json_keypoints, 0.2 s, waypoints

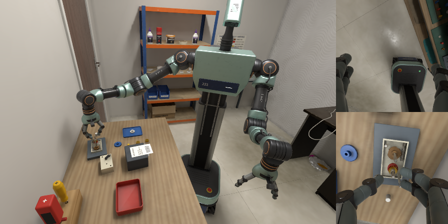R 487 -634 105, 0 0 -100, 74 -67 0, 27, tips 0 -22 145, 12 21 147, -12 21 146. L 551 229 85, 0 0 -100, 0 -100 0, 126, tips 0 75 145, 12 -74 147, -12 -74 147. Base. Camera 1087 -51 724, -83 -21 -52, -28 96 5
{"right": {"points": [487.0, -634.1, 225.0, 469.9, -618.6, 105.0, 504.5, -649.8, 105.1], "thumb": [0.0, -22.4, 145.1], "index": [11.5, 21.1, 146.7], "middle": [-11.5, 21.4, 146.2]}, "left": {"points": [551.5, 228.9, 204.6, 551.2, 156.0, 84.5, 551.3, 302.1, 84.7], "thumb": [0.0, 75.2, 145.4], "index": [11.5, -74.1, 146.5], "middle": [-11.5, -74.1, 146.5]}, "base": [0.0, 0.0, 0.000]}

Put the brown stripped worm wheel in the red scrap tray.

{"right": {"points": [492.5, -627.5, 242.5, 476.8, -613.8, 122.0, 512.6, -643.2, 122.9], "thumb": [0.0, -21.9, 145.1], "index": [11.5, 20.9, 146.7], "middle": [-11.5, 20.9, 146.1]}, "left": {"points": [551.5, 229.2, 204.6, 551.3, 156.2, 84.6, 551.3, 302.3, 84.6]}, "base": [-0.1, 0.0, 0.000]}
